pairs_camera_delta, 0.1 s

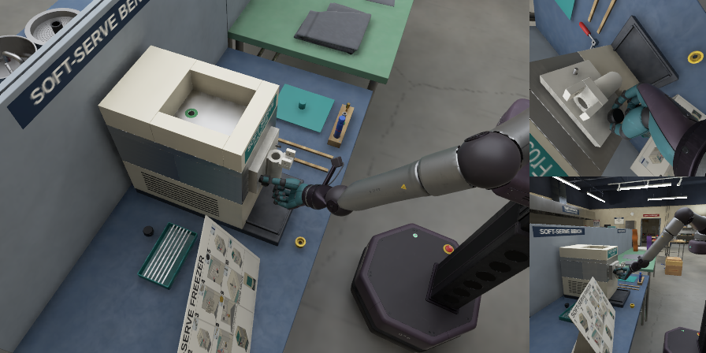R 8 11 1112, -94 -31 17, 8 26 96, 14, tips 10 26 125, 22 64 125, 6 45 71, -10 42 62, -21 41 56. Base. Camera 1188, 4 -55 -83

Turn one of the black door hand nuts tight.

position x=+1 y=+0 z=+0 rotation rx=-0.2 ry=-0.1 rz=+0.0 grip=-14 thumb thumb_x=+10 thumb_y=+18 thumb_z=-5 index index_x=-4 index_y=-15 index_z=-5 middle middle_x=+0 middle_y=+0 middle_z=-1 ring ring_x=+0 ring_y=+0 ring_z=-1 little little_x=+0 little_y=+0 little_z=-1 | base forward=+0 left=+0 turn_left=+0.0
